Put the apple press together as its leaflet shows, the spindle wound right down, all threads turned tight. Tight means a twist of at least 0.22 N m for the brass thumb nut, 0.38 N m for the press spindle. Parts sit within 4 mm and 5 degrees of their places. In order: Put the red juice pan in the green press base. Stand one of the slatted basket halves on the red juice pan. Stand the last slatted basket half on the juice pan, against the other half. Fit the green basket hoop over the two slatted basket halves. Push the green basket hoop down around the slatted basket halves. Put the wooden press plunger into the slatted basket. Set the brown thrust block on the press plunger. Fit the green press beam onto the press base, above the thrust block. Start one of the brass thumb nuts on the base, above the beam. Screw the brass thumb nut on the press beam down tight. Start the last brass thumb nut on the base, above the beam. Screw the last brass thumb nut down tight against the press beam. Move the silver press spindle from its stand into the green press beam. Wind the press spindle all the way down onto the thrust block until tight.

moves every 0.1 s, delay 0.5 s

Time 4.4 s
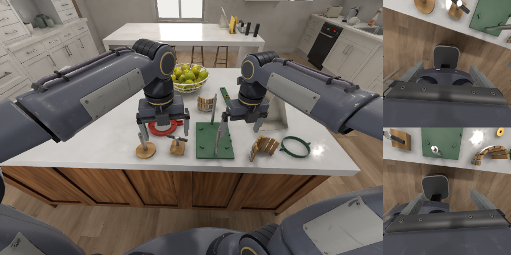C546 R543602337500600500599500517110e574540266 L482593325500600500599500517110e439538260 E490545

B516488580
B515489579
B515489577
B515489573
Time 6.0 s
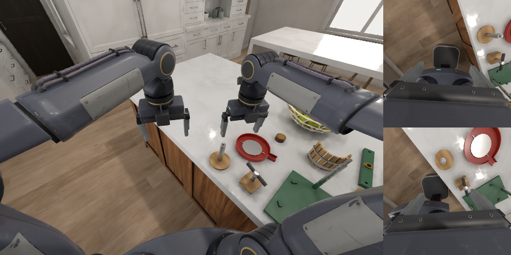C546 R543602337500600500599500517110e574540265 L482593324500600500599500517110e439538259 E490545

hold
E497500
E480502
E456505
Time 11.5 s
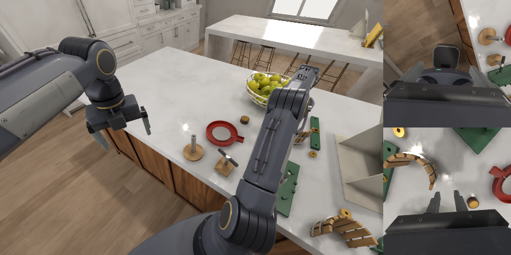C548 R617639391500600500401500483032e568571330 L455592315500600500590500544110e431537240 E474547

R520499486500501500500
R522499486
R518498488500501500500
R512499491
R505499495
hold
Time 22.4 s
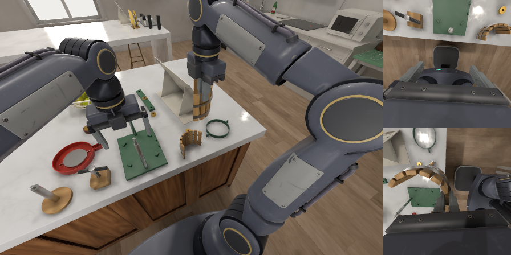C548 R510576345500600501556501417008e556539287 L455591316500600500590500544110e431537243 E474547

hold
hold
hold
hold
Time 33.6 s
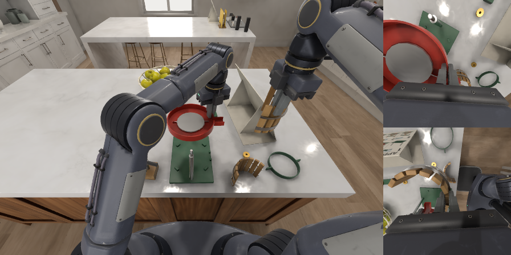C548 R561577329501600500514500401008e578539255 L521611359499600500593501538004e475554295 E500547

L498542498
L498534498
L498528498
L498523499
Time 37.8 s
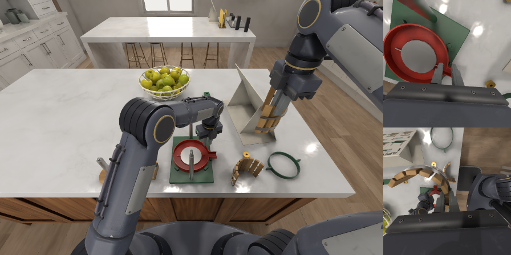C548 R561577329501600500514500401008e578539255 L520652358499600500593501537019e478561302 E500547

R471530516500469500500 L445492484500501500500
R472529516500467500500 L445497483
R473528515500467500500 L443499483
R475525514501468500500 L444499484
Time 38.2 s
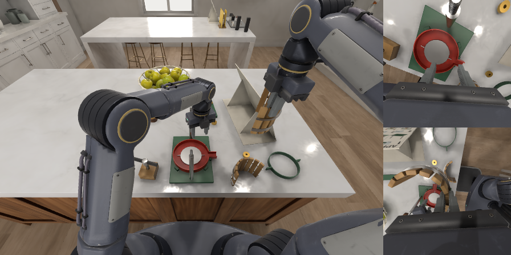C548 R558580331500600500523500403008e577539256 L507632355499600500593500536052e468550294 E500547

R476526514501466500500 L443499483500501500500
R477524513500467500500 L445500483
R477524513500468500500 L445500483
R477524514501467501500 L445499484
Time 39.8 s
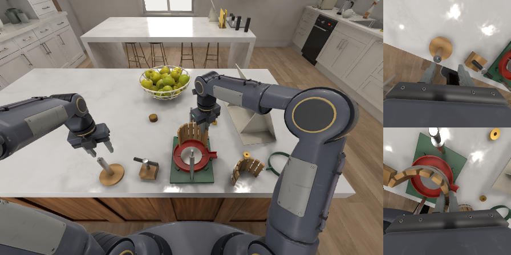C548 R514631358501600500583499556008e561550297 L413630328500600500594500533052e425539257 E500547

hold
hold
hold
R502498499 L503499499
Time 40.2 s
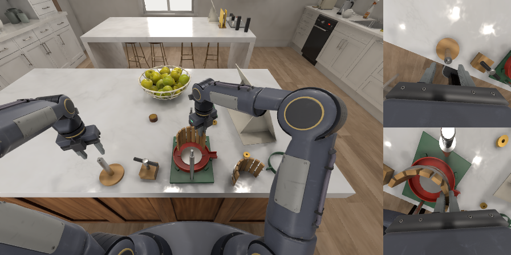C548 R513636359500600501581499559008e559553300 L408630326500600500594500533052e424539256 E500547

L503499500
hold
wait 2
R500507500500500501500
R500515500
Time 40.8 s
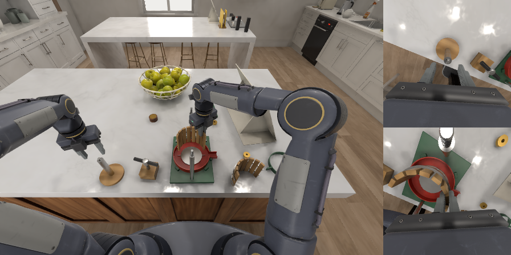C548 R513636359501600500581499559008e559553300 L408630326500600500594500533052e424539256 E500547

R501518500
R501515500500499501500
R500512499 L501499498
R500510498
R501507498
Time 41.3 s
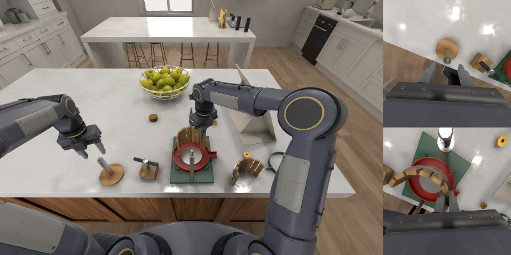C548 R513637359500600500581500559008e559553300 L408629327500600500594500533052e424539256 E500547

R501503497
hold
hold
hold
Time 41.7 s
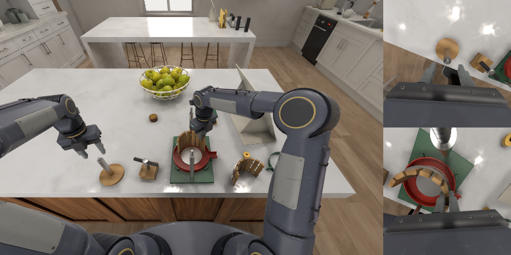C548 R513645359499600500580500559008e559555303 L408630326500600500594500533052e424539256 E500547

R500500499500500500516
hold
hold
hold
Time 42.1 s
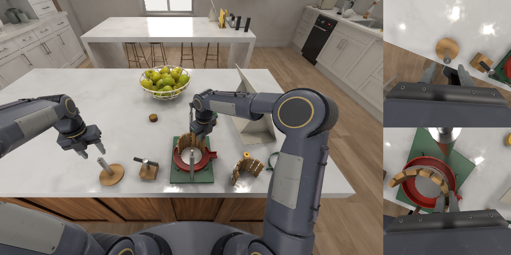C548 R513647359499600500580500559008e559555303 L408629326500600500594500533052e424539256 E500547

hold
hold
R501497499
R501487499
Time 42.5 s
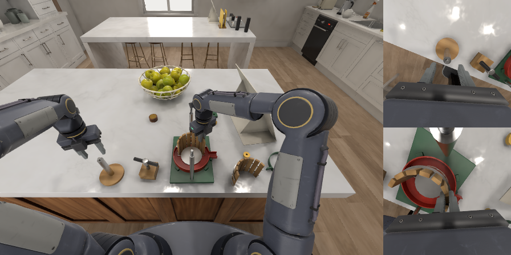C548 R513647359500600500580500559013e559555303 L408629326500600500594500533052e424539256 E500547

R502475498500501500500
R508465491500508500500
R516460482500515500508
R527472470500522500500
R537487461500527500500
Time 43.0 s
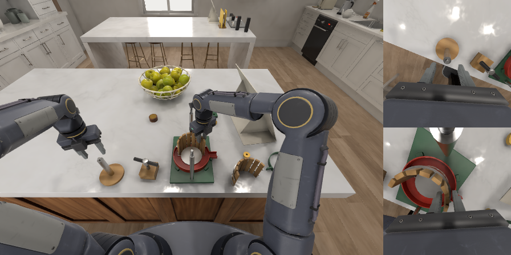C548 R513647359500600500580500559024e559555303 L408630326500600500594500533052e424539256 E500547

R541496457499529500500
R540499458499528500500
R540500457499528500500
R538501459499526499500
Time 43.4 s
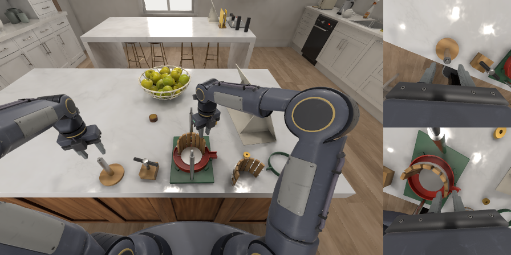C548 R517633355499600500587500550024e562550295 L409630326500600500594500533052e424539256 E500547

R532509465499521499500
R525517473500516500500
R514519485500509500500
R506517493
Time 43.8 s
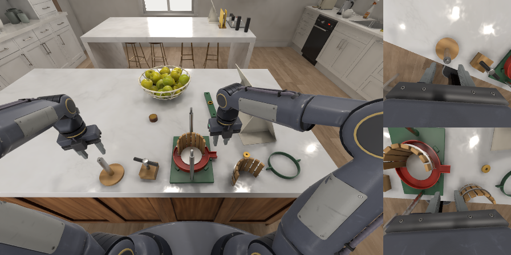C548 R533630338499600500599501510032e572541276 L408629327500600500594500533052e424539256 E500547

R501510498
hold
hold
hold
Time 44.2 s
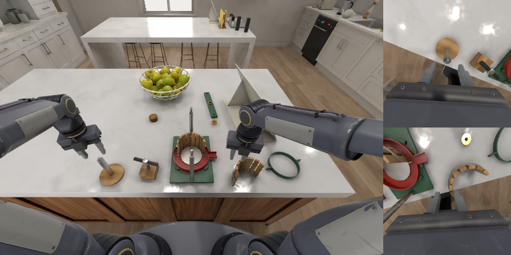C548 R547634324500600500597501478032e578539261 L408629327500600500594500533052e424539257 E500547

hold
hold
hold
hold
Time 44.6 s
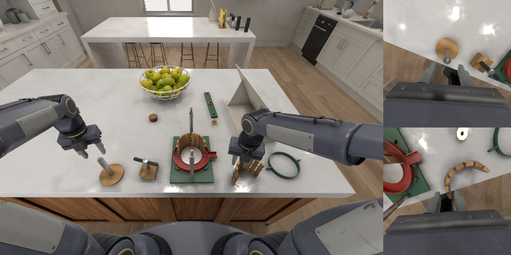C548 R548639322500600500597500475032e578539262 L408630327500600500594500533052e424539256 E500547

R500500499
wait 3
R500508499
R500518500
R501523500
R501524499
R501519498
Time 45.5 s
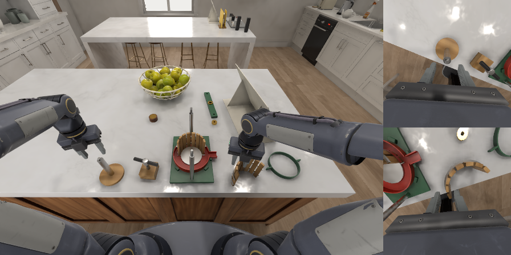C548 R548639322500600500597500475032e578539262 L408629327500600500594500533052e424539256 E500547

R500514498
R500507499
hold
hold
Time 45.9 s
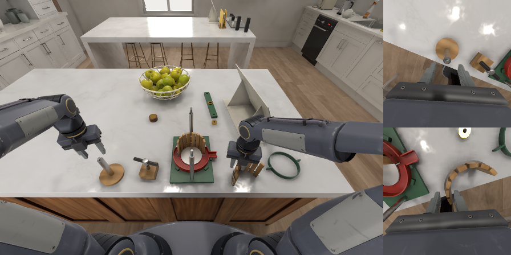C548 R548647322500600500597500475032e577540266 L408630327500600500594500533052e424539256 E500547

R500499499500500500468
hold
hold
hold
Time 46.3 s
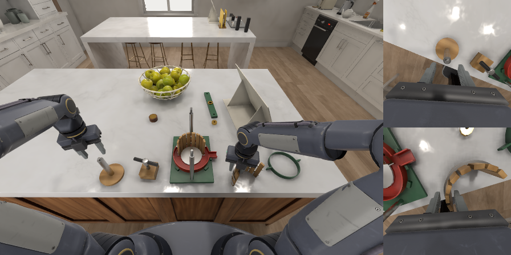C548 R548652322500600500597500475032e576541271 L408629327500600500594500533052e424539256 E500547

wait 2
R501498499
R501488499
R500477499
R500476499
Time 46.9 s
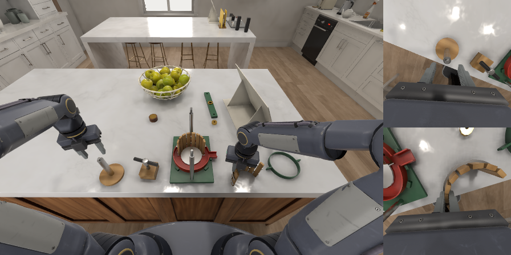C548 R548652322500600500597500475009e576541271 L408629327500600500594500533052e424539256 E500547

R500480499
R501488500
hold
hold
hold
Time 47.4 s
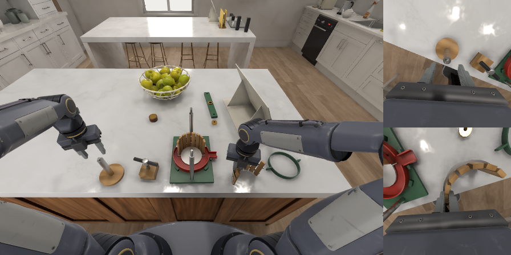C548 R548647322500600500597500475008e576540267 L408629327500600500594500533052e424539256 E500547

R500499498
hold
hold
R500499498
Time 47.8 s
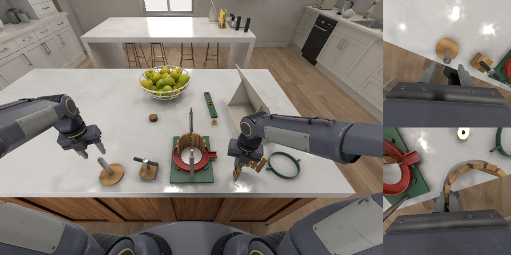C548 R548642322500600500597500475008e577540264 L408629327500600500594500533052e424539256 E500547

hold
hold
hold
R496492502500492499500
R490484504500484499500
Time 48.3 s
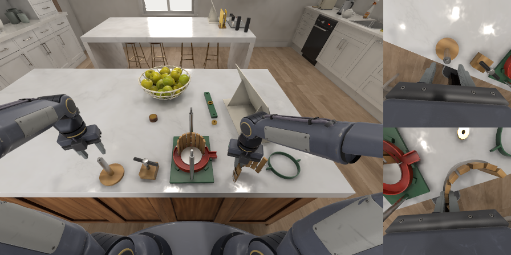C548 R548642322500600500597500475008e577540264 L408629327500600500594500533052e424539256 E500547

R483475507500476500500
R478468510500470500500
R477466511500466500500
R477468510500465500500
R480472509500466500500
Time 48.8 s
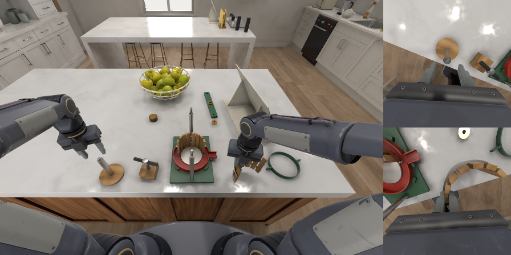C548 R547641322500600500598500479008e577539264 L408629327500600500594500533052e424539256 E500547

R482475507501466500500
R484478507501466500500
R486481506500466500500
R487484506500466500500
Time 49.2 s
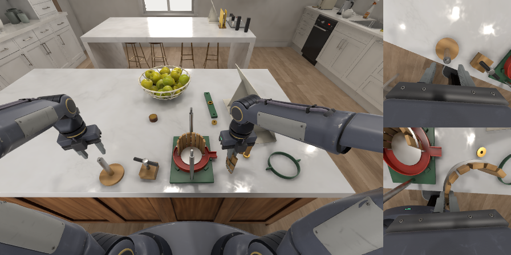C548 R539628327500600499598500522008e576539265 L408629327500600500594500533052e424539256 E500547

R487486506500467500500
R488486505501466500500
R490488504501466500500
R491490504500466500500
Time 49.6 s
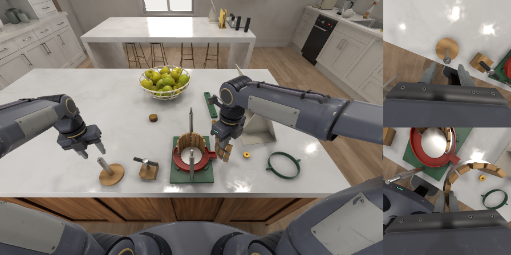C548 R530617330501600500573500568008e574540269 L408629327500600500594500533052e424539256 E500547

R491492503500466500500
R492494503500466500500
R493496503501466500500
R493499503501467501500e502505511
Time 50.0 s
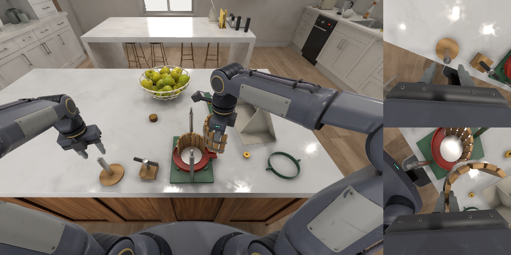C548 R524611333501600500530500595008e573541273 L408629327500600500594500533052e424539256 E500547

R493501503500466501500
R493507503500466500500
R492514503500468500500
R492529502500476501500
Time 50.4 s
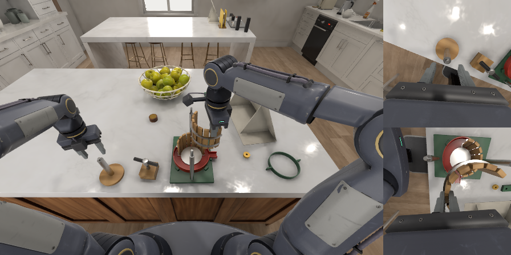C548 R520608335501600500478501598008e572542277 L408629327500600500594500533052e424539256 E500547

R493543503500486501500
R496548501500494501500
R499545500
R501533499501500500500
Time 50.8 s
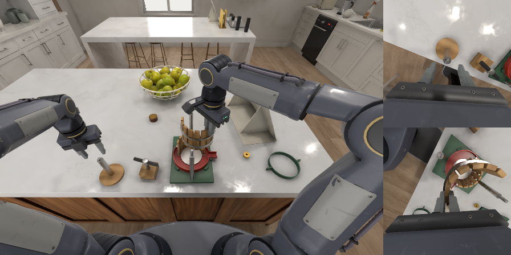C548 R517609337501600500433500575008e572544282 L408629327500600500594500533052e424539256 E500547

R501521498
R500509499
hold
hold
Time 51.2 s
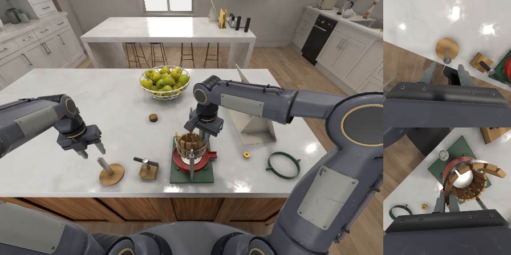C548 R514626338501600500417501556008e571547289 L408629327500600500594500533052e424539256 E500547

R501499499500500501500
hold
hold
R500504501
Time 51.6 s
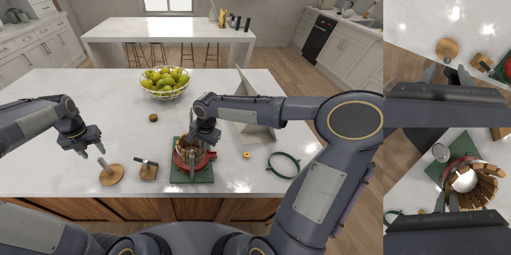C548 R514637338501600501417500556008e570549292 L408629326500600500594500533052e424539256 E500547

R500511503
R501514505499500501500
R501513505
R501511503
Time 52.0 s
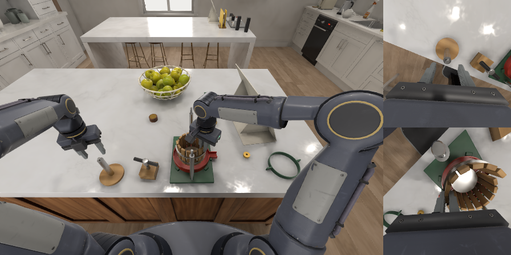C548 R514637339500600501417500556008e571549292 L408629326500600500594500533052e424539256 E500547

R500510500
R500507499
R500506500
R501504500
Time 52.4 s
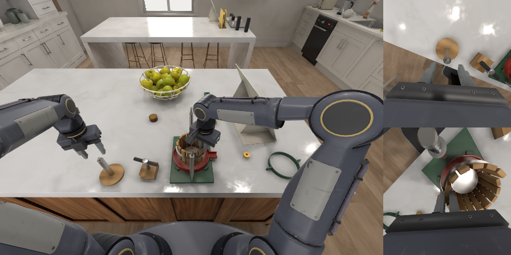C548 R514641340500600500417500556008e570551295 L408629327500600500594500533052e424539256 E500547

R501502500
R500500500
hold
hold
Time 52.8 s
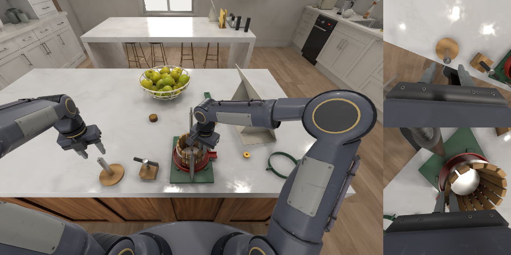C548 R514646341500600500417500556008e570553298 L408629326500600500594500533052e424539256 E500547

hold
R501501499500500500516
hold
hold
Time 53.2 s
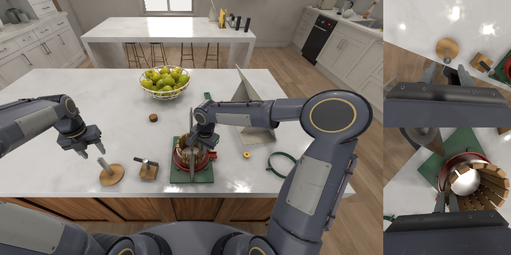C548 R514647342500600500417500556008e569553299 L408629327500600500594500533052e424539256 E500547

hold
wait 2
R500492499
R500480499
R504466498500501500500
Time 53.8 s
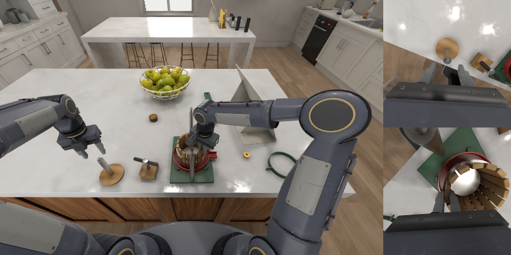C548 R514647342500600500417500556019e569553299 L408630327500600500594500533052e424539256 E500547

R511453497500503501500
R524453496500507501508
R541462495500511500500
R552477495500513499500
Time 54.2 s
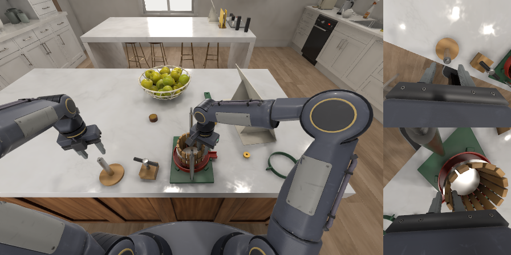C548 R514645342500600500417500556024e569553298 L408629326500600500594500533052e424539256 E500547

R558490494500514500500
R559498493500514500500
R560500493500514500500
R559500493500514500500
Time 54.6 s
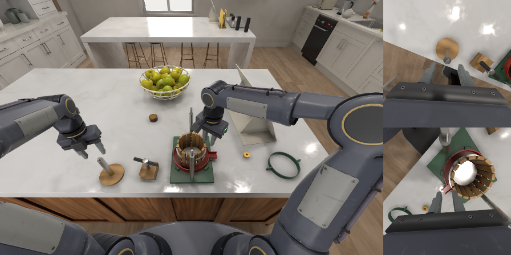C548 R521627341499600500421499562025e574548289 L409629326500600500594500533052e424539256 E500547

R560500493500515499500
R559503493499515499500
R559507494500515500500
R555516494500515500500
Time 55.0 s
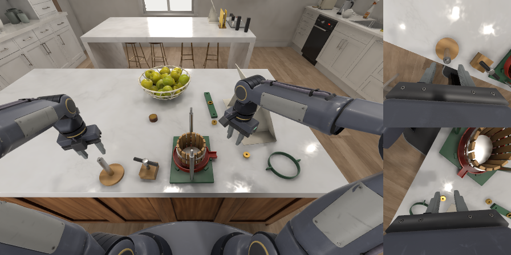C548 R546623339499600500436499577032e581544273 L408629327500600500594500533052e424539256 E500547

R549528494500515499500
R539541495500512499500
R526549497500507500500
R514551498500503500500
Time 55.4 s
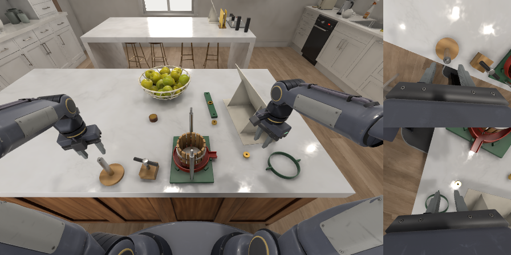C548 R572624336499600500455500589032e584542263 L408629327500600500594500533052e424539256 E500547

R506550499
R501541499
R499527499
R499515498
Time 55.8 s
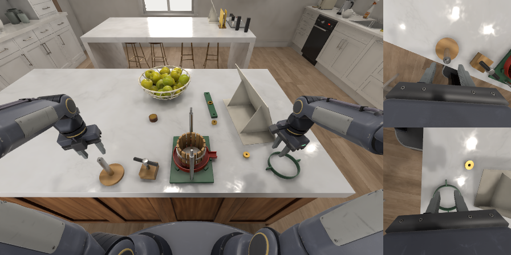C548 R591638335499600500473500596032e587543264 L408629327500600500594500533052e424539256 E500547

hold
hold
hold
hold
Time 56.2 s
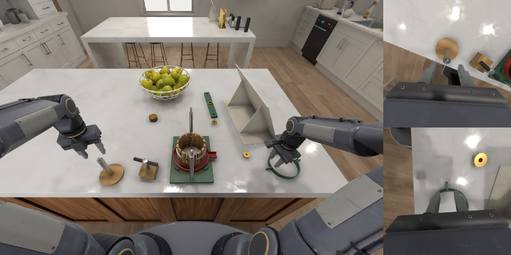C548 R594658334499600500475500597032e592549273 L408629327500600500594500533052e424539256 E500547

hold
R500499500
hold
hold
hold
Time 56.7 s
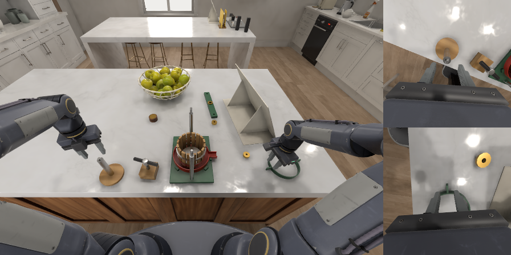C548 R594661334499600500475500597032e592550276 L408629327500600500594500533052e424539256 E500547

R499508499
R498516499501500499500
R499522499
R500522499
R500518499
R500513498
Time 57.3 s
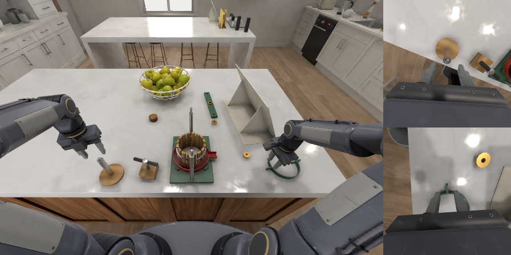C548 R594660335499600500475500597032e592550276 L408629327500600500594500533052e424539256 E500547

R500506498
hold
hold
R500499500500500500468
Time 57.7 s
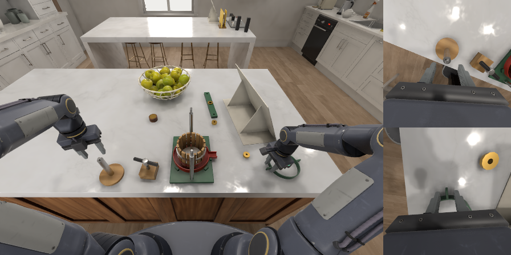C548 R593669335500600501475499597032e594553281 L408629327500600500594500533052e424539256 E500547

hold
R499500499
hold
hold
hold
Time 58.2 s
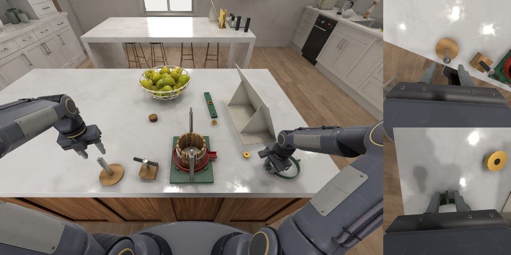C548 R593673334500600501475499597032e595555283 L408629327500600500594500533052e424539256 E500547

R500498499
R500492499
R500484499
R500478499
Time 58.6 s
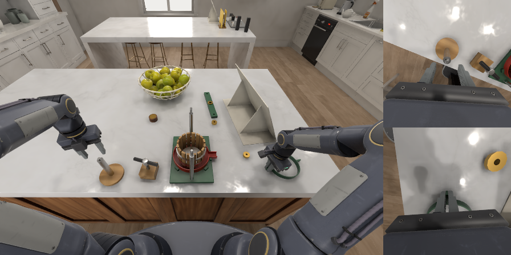C548 R593673334500600501475499597006e595555283 L408629327500600500594500533052e424539256 E500547

R500475500
R500480500
R500486499
R501493499
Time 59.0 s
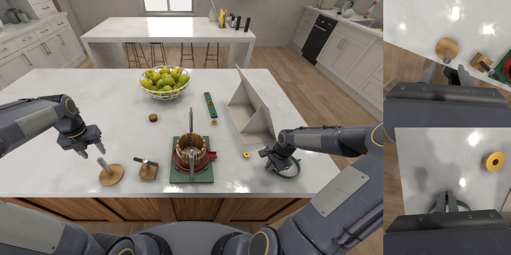C548 R593671334499600500475499597006e594554282 L408629327500600500594500533052e424539256 E500547

hold
hold
hold
R499487499
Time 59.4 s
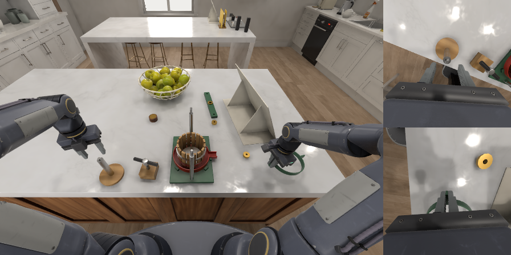C548 R593662334499600501475499597006e593551277 L408629327500600500594500533052e424539256 E500547

R499473499
R497459499
R492450500
R482448502500500499500
R472452503
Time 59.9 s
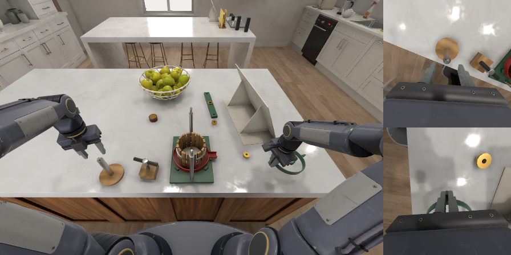C548 R593662334499600500475499597006e592550276 L408629327500600500594500533052e424539256 E500547

R461464504500501499500
R453474506500503499500
R448486506500503499500
R446494506500503500500
